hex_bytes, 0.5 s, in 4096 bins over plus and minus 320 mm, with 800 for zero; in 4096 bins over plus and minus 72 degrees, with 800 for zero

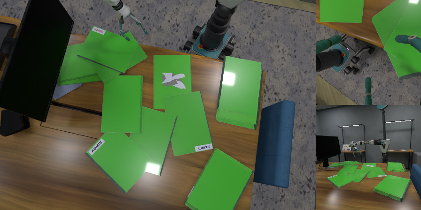R -118 1284 793, 42 88 -21, -79 47 39, 126, tips 0 -69 199, 60 35 199, -60 35 200. Base. Camera 1418, 1 97 25, 100 -1 0

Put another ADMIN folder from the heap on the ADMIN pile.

83D7EF8C0800800800477800800800800800800800800800800803800
